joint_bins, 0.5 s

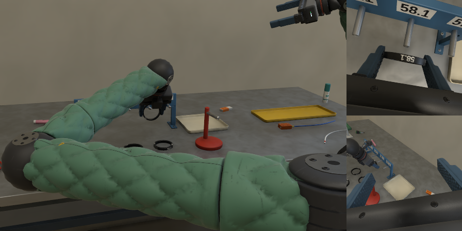R joints 72 41 -24 130 -117 86 13, 660 -160 437, 80 52 -30, 60 -71 37, 110. L joints 84 47 -76 107 -118 77 50, 872 189 91, 56 -10 -82, -18 -98 0, 66. Torso joints 512. Camera -185 637 494, 84 -43 -34, -45 -89 2

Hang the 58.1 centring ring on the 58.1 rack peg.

128 128 128 128 128 128 128 255 127 121 128 114 127 125 122 130 128
